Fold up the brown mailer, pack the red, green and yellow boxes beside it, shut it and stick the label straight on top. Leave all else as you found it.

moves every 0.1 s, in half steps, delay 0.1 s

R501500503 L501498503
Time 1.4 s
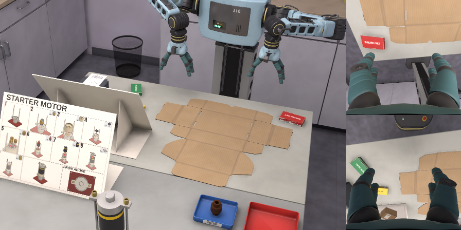C534 R511745698500600500592500461112t519434631i519566631m481566631r481434631e474672763 L604737673500600500408500539112t519566631i519434631m481434631r481566631e674694702

B503503499
B512511498
R500500500 L500500500 B524523496
B534533495
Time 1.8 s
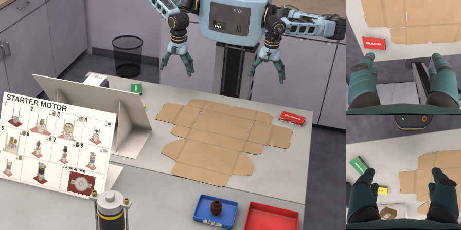C534 R512745696500600499592500461112t519434631i519566631m481566631r481434631e475672761 L605736671500600500408500539112t519566631i519434631m481434631r481566631e675694699

B541539493
B543540493
B540538493
B534532495
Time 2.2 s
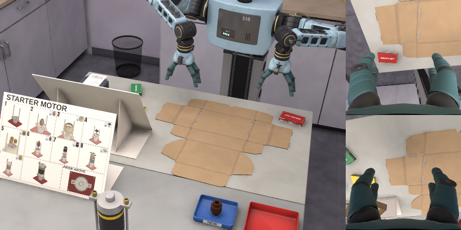C534 R519745671500600501591501459112t519434631i519566631m481566631r481434631e484672738 L612737644500600501409500541112t519566631i519434631m481434631r481566631e682694672

B524523496
B512512498
hold
hold
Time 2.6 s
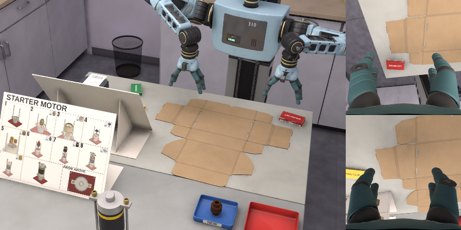C534 R522745664500600500591500458112t519434631i519566631m481566631r481434631e486672731 L614737636500600501409500542112t519566631i519434631m481434631r481566631e685694663

hold
hold
hold
hold
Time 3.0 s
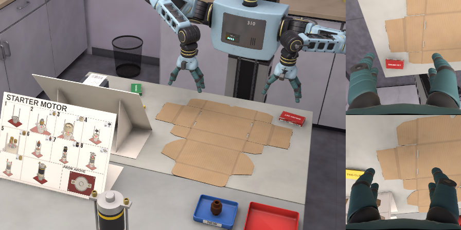C534 R521745665500600500591500458112t519434631i519566631m481566631r481434631e487672731 L613737637500600500409500542112t519566631i519434631m481434631r481566631e684694663

hold
hold
R500498504
hold
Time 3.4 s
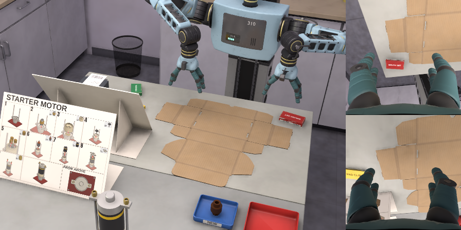C534 R522745665500600500591500458112t519434631i519566631m481566631r481434631e487672731 L614737637500600500409500542112t519566631i519434631m481434631r481566631e684694663

hold
R501502503 L501502503
R501512503e501516498 L501512503e498514499
R500530504e501534498 L501530503e498532499
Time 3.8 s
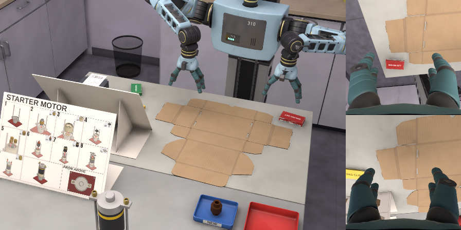C534 R522745664500600500591500458112t519434631i519566631m481566631r481434631e487672731 L614737637500600500409500542112t519566631i519434631m481434631r481566631e684694663

R499550502e499552497 L499550502e498550499
R499564502e500560496 L499564502e498558499
R499568502e500562496 L499566502e498562499
R501566503e499562497 L501564503e498562499
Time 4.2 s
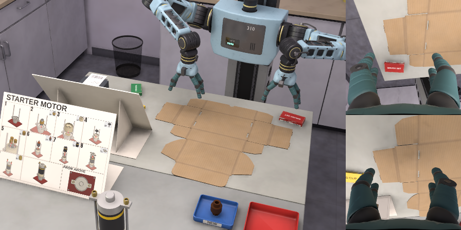C534 R522753664500600500591500458112t519434631i519566631m481566631r481434631e487678731 L614745637500600500409500542112t519566631i519434631m481434631r481566631e684700663

R501554503e501558498 L501554503e498558499
R501536503e502548501 L501536503e497546498
R499518502
hold
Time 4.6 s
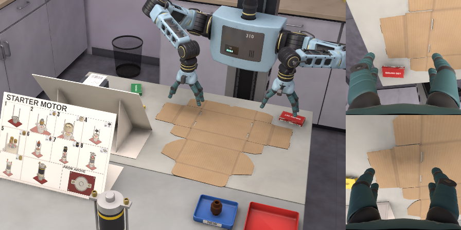C534 R522761664500600500591500458112t519434631i519566631m481566631r481434631e487687730 L614753637500600500409500542112t519566631i519434631m481434631r481566631e684709663

hold
hold
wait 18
R499500502t500501500i500499500m500499500r500501500 L497500501500506500500t500499500i500501500m500501500r500499500
R495504492t500512500i500488500m500488500r500512500 L491502492500534500500t500488500i500512500m500512500r500488500
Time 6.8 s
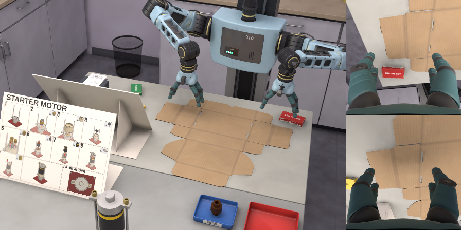C534 R522762664500600500591500458112t519434631i519566631m481566631r481434631e487689731 L614753637500600500409500542112t519566631i519434631m481434631r481566631e684711663

R491508480499498497500 L482504479500566500500
R488510471t500511500i500489500m500489500r500511500 L476506470500594500500t500489500i500511500m500511500r500489500
R486510467498496496500t500510499i500490499m500490499r500510499 L472508466500606500500t500489500i500511500m500511500r500489500
R487510465t500511498i500490500m500490500r500510500 L472508466497612501500t500489498i500511500m500511500r500489500e466498478
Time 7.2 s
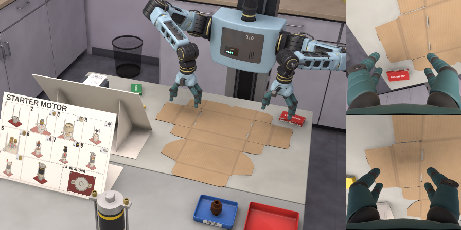C534 R521763662501600500591500459093t519446631i519555632m481555632r481445632e487690729 L612754634500600501423500564093t519554631i519445631m481445631r481555631e682711661

R487510468496496495500t500511493i500489495m500489495r500511495 L472510466497612501500t500489494i500511496m500511496r500489496e470498481
R488512466t500515485i500488488m500488488r500512488 L472510466499612502500t500487486i500511490m500511490r500489490e467496481
R487512468498496496500t500515484i500485484m500485484r500515484 L473514464499612502500t500485484i500515484m500515484r500485484
R487512465498496496500t500507495i500491495m500491495r500509495 L473516464500614500500t500491493i500511493m500511493r500489493
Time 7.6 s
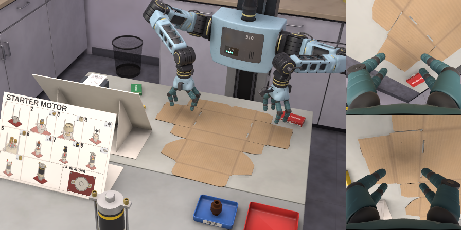C534 R518765656503600499592497461060t519464621i519540625m481540625r481460625e488693725 L607756627500600500481500598061t519537622i519460626m481460626r481540626e676710657

R487512465t500505499i500488496m500488496r500512496 L473518464497614501500t500496499i500512496m500512496r500488496
R487512465497498498500t500502497i500495494m500495494r500505494 L472520466497614501500t500498497i500504494m500504494r500496494
R486512467497498498500i500498494m500498494r500502494 L472522466499612502500t500498495
R486510467497496498500i500500494m500500494r500500494 L472524466499612502500i500500494m500500494r500500494e463506483
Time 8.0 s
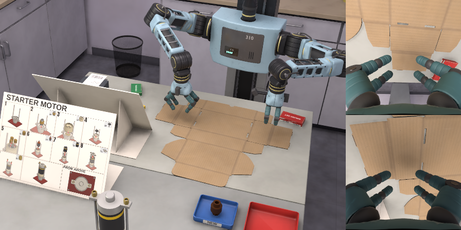C534 R516767650505600499593495462041t519471615i519528617m481528617r481472617e490696722 L603759621500600500541500591042t519529616i519471618m481471618r481529618e670712654

R487512468498496496500t500503498i500497498m500497498r500503498 L472526466498612503500t500497498i500502498m500502498r500498498
R488510466498496496500t500509495i500488495m500488495r500512495 L474530467497612505500t500491496i500511495m500511495r500489495
R488512466498498496500t500500499i500500499m500500499r500500499 L475532465497612508500t500501500i500500499m500500499r500500499
R488510466496498495500 L475534465496612509500t500503500i500498499m500498499
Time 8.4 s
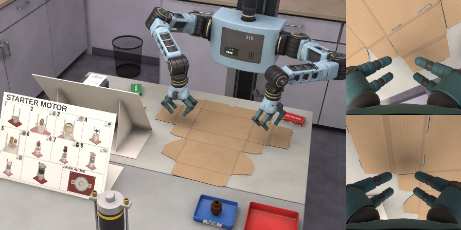C534 R515768645507600498593493464035t519475612i519526613m481526613r481474613e491699719 L599763616499600501581501558036t519526612i519474613m481474613r481526613e667713653

R487512465 L475534465497612512500t500505502e472516489
R487512465497496498500t500498501 L474536467496612514500
R487512468497496498500t500499501 L476534468497608512500
R491506477 L482524476496580509500
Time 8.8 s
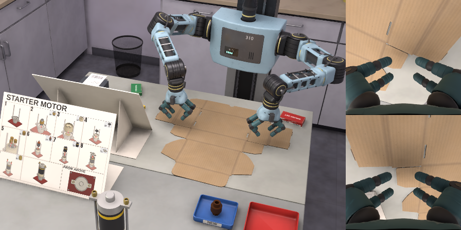C534 R512771638509600497593490466040t519472612i519528613m481528613r481472613e494704714 L594769610493600502600507494040t519528613i519472612m481472612r481528613e662717651

L490514486
hold
hold
hold
